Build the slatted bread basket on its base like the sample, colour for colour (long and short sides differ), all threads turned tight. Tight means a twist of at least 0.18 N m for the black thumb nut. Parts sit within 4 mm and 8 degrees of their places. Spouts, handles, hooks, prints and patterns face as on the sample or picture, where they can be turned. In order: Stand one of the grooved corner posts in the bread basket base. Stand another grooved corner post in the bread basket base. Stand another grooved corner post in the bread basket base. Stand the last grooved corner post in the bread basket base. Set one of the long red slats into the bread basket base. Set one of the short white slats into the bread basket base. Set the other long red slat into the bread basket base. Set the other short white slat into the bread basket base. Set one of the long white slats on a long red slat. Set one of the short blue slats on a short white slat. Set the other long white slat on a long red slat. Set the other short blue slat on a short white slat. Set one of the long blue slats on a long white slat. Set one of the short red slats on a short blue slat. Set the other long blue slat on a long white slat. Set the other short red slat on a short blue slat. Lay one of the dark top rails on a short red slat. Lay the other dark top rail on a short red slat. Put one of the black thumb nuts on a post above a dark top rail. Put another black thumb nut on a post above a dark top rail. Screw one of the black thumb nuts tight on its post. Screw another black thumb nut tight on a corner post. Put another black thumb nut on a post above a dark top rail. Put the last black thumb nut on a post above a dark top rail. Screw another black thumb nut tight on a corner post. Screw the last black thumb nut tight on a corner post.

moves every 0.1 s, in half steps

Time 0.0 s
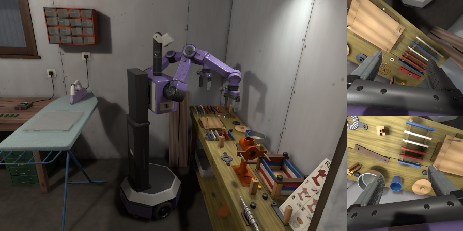C522 R602630611500600500450500587094e531545645 L571624713500600500450500586094e500568757

hold
L501500502
L506504508505498496500
L517510517511494491500
L531516531517488483500e496490493
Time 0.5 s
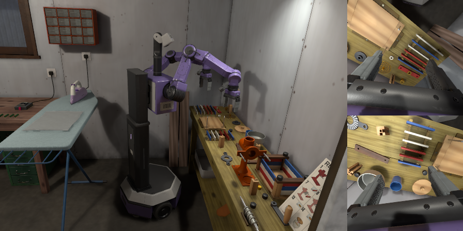C522 R602630611500600500450500587094e531545645 L572625714503600503448499586094e500568757

L544520547525484474500e494486490
L558522563530480464500e491480486
L571520579537480456500e489478483
L581514591539480447500e489474481
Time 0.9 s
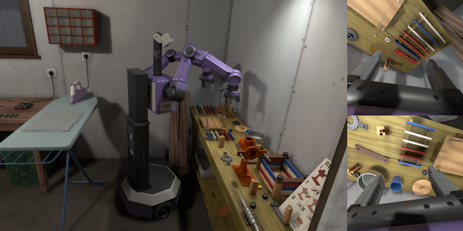C522 R602630611500600500450500587094e531545645 L581628724520596520439496579094e499566755

L590502602542482438500e485470476
L593490608542488431500e483466473
L593478608539494428500e480464470
L584468604535504429500e476462468
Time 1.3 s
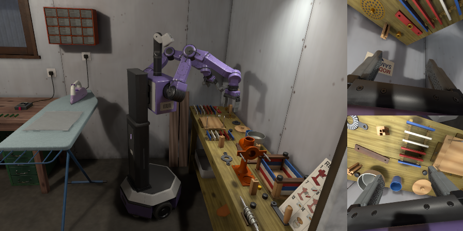C522 R602630611500600500450500587094e531545645 L596627741549576542433502574094e496561751

L574462597527512433500e475460467
L557462590521522441500e469460463
L538468583514528452500e468458462
L510482580507532468500e464460460
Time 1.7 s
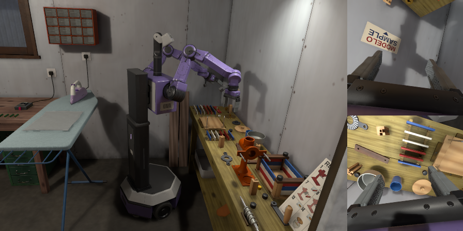C522 R602631611500600500450500587094e531545645 L605622755574551543444513582094e492555746

L480498582498532486500e461460457
L445514590491528505500e457460458
L412524600484520521500e455462462
L381528613477508535500e452464470
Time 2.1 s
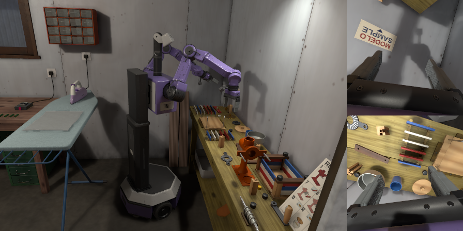C522 R602630611500600500450500587094e531545645 L598623769579554529457516589094e486549740

L356530623472498544500
L334526629469488550500e449474495
L320522627466482552500e448478507
L308520616464478554500e448482515
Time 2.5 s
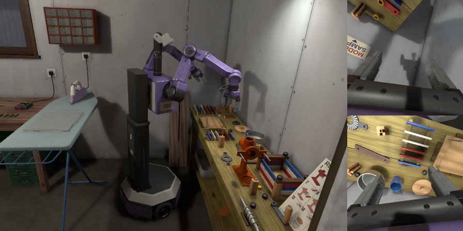C522 R602631611500600500450500587094e531545645 L576627786564573522450518585094e477544739

L299518606464474554500e450486521
L295518591467472554500e451488523
L293516577470470554500e455492522
L300512563471468553500e459494519
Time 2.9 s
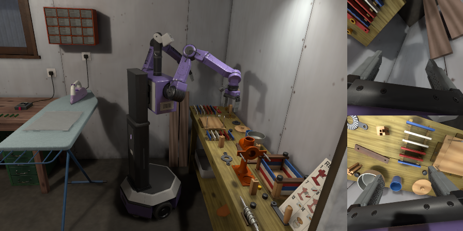C522 R602630611500600500450500587094e531545645 L540630803534593513432515572094e469542743

L313508547473470549500e463496518
L329504536476472543500e469496516
L352502525481476539500e472498513
L376500517486478533500e478498511
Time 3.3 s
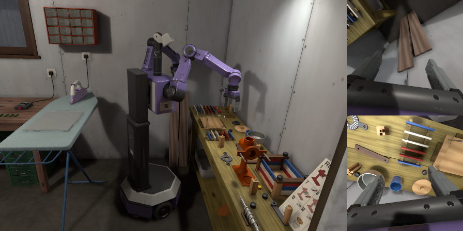C522 R602630611500600500450500587094e531545645 L513631810511599504419506559094e462541746

L405500511488484526500e484500508
L435500507491488518500e490500506
L464500504
hold
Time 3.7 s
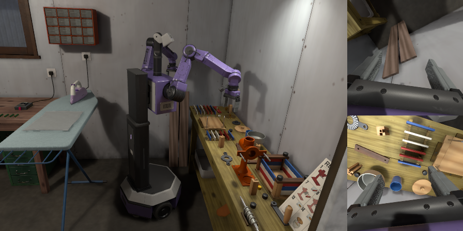C522 R602630611500600500450500587094e531545645 L502631811501600500415501553094e460541747

hold
hold
L502500499
hold
L502500499
hold
L502500499
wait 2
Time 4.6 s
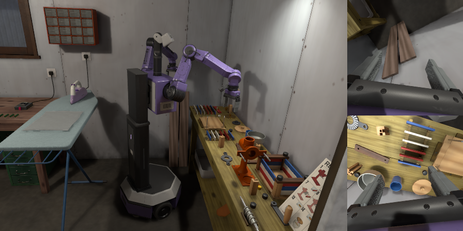C522 R602630611500600500450500587094e531545645 L502631811500600500415500553094e460541747

R508506485500496500460
R523514468500490500460
R541526443500480500475
R557534421500474500500
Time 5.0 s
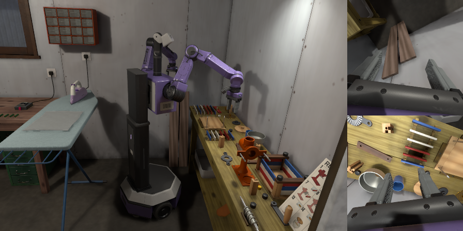C522 R605633606500600500445500583054e535545642 L502631811500600500415500553094e460541747

R568542404500468500500e587520427
R575546396500466500500
R578548391499464498500
R579548389499462498500
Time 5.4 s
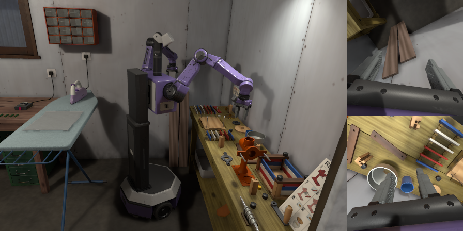C522 R617640590499600500430499572048e549549629 L502631811500600500415500553094e460541747

R578548388499462498500
R578550388499462498500e577566405
R578550388499464498500e571576407
R578552391500464497500e566586408
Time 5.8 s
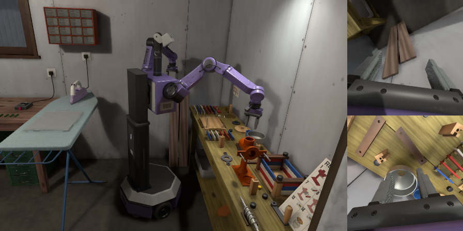C522 R629647573499600500417499556048e562558614 L502631811500600500415500553094e460541747

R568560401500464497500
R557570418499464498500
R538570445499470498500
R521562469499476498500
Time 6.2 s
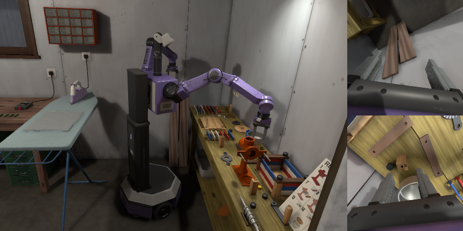C522 R638658560499600500408499540048e570572601 L502631810500600500415500553094e460541747

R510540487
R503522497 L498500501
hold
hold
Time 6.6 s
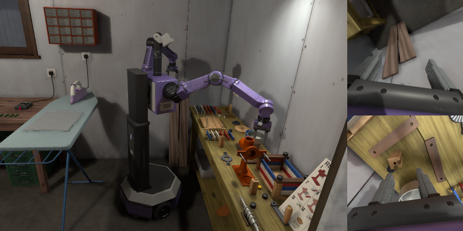C522 R638662559500600500407500536048e572576599 L502631811500600500415500553094e460541747

hold
hold
R506498485499498498500
R510498471
R512500458500496500500
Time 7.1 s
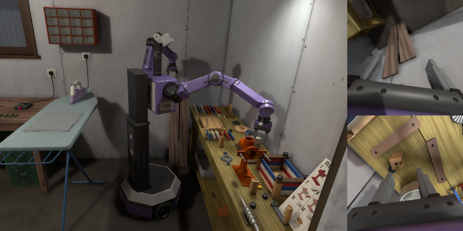C522 R639662558500600500406500535048e572577598 L502631811500600500415500553094e460541747

R514500457500496500500
R510500468
hold
hold
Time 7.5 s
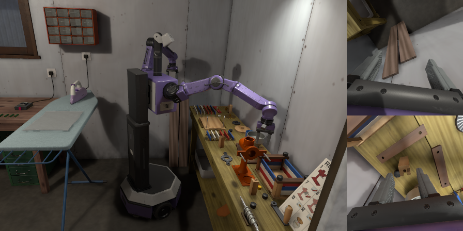C522 R641662552500600500406500534048e572581594 L502631810500600500415500553094e460541747

hold
hold
hold
R500514500500502500496
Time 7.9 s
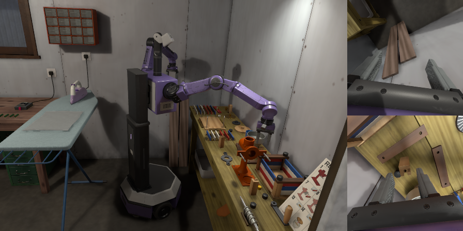C522 R641662552500600500406500534048e572581594 L502631811500600500415500553094e460541747

R500528500
R500546500 L500500500
R500554500500502500500
R500552500
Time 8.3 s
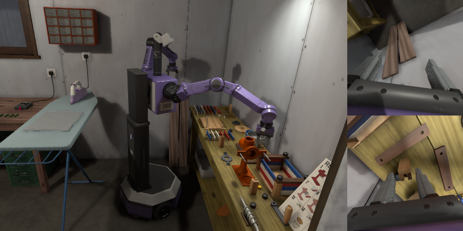C522 R641667552500600500406500534044e574584594 L502631811500600500415500553094e460541747

R500540500
R500526500
R500516500
hold
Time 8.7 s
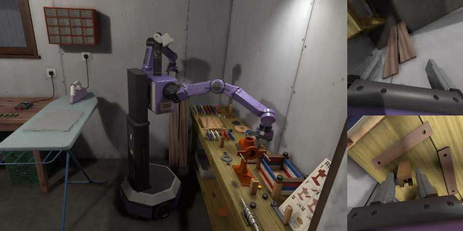C522 R641673552500600500406500535044e574587593 L502631811500600500415500553094e460541747

R500504500
hold
R500500500500500500460
R500500500500500500460
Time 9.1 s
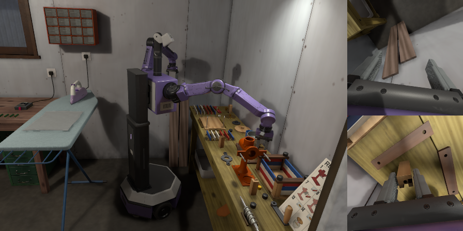C522 R641674552500600500406500535026e575587593 L502631811500600500415500553094e460541747

R500500500500500500465
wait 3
R499480498
R499456498
R500418500500498500500e486460509
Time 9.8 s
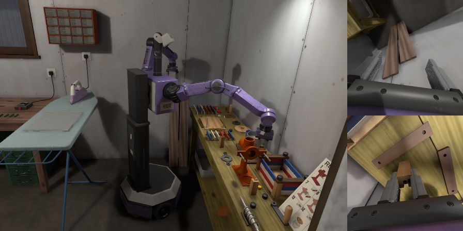C522 R641672552500600500406500535026e574586593 L502631810500600500415500553094e460541747

R500390503500496500500e482450510
R497368505500492500500e478440511
R493360514500488500500e471434512
R484372540500484500500e465420527
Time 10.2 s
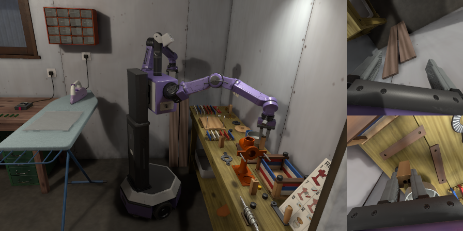C522 R641653553500600500405500532026e571577595 L502631811500600500415500553094e460541747

R474392569500482500500e459410547
R463428602500482500500e454406570
R455458624501484502500
R450482636501484502500
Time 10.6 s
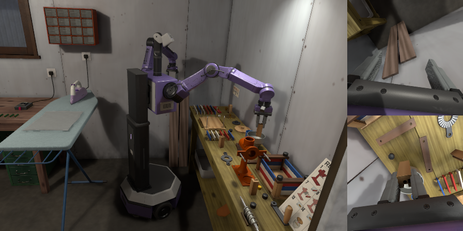C522 R636639566501600500403501523026e564563604 L502631811500600500415500553094e460541747

R449494642501486502500
R448498643501484502500
R446500644501486502500e447450586
R446500644500484503500
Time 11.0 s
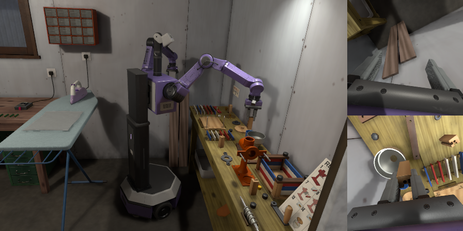C522 R628638588501600500401501515026e555552617 L502631810500600500415500553094e460541747

R446500644498484501500
R447502646500484500500
R449500645501486502500
R447502646501486502500e443482569
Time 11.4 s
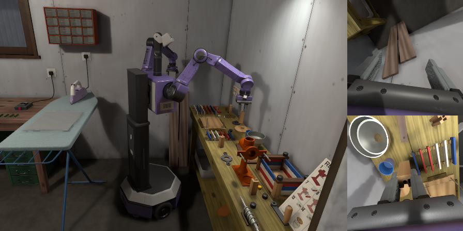C522 R621638607501600499400501507026e546547629 L502631811500600500415500553094e460541747

R449500645501486502500e444488567
R447502646501484502500e444492567
R449500645501484502500
R449502639501484502500
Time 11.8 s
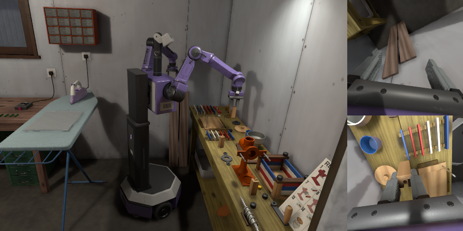C522 R612637632501600499400501499026e537545640 L502631811500600500415500553094e460541747

R453500631501486502500
R459502610501488502500
R470502585e472504532
R480502554
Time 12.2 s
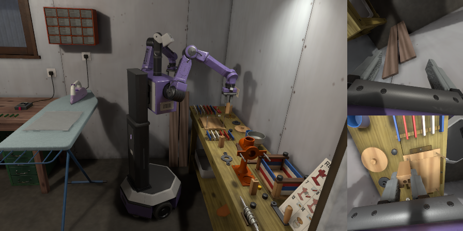C522 R606637651500600500400500492026e531545646 L502631811500600500415500553094e460541747

hold
hold
hold
R500500500500498500500
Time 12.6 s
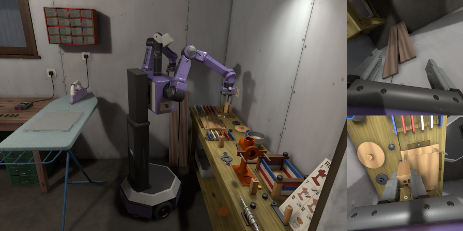C522 R605637654500600500400500491026e529545648 L502631811500600500415500553094e460541747

hold
hold
hold
R502516499
R502532499
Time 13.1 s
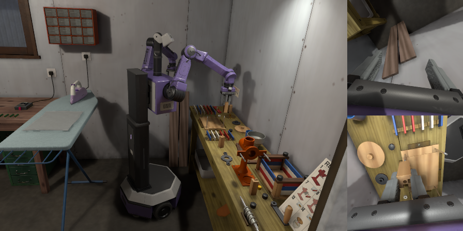C522 R605638654500600500400500490026e530545648 L502631811500600500415500553094e460541747

R502544499
R502542499
R500536500
R500528500
